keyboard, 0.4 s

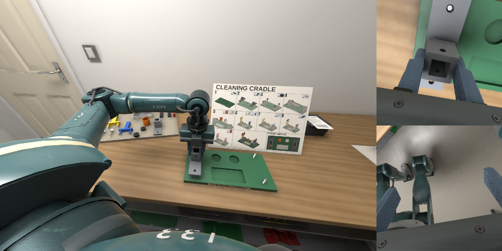R 431 137 -13, 0 100 0, 83 0 -55, 110. L 30 373 322, 1 100 0, 99 -1 -11, 35. Base. Head 34 37. Camera 459, 0 60 80, 100 0 0

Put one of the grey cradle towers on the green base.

L> f10 x35
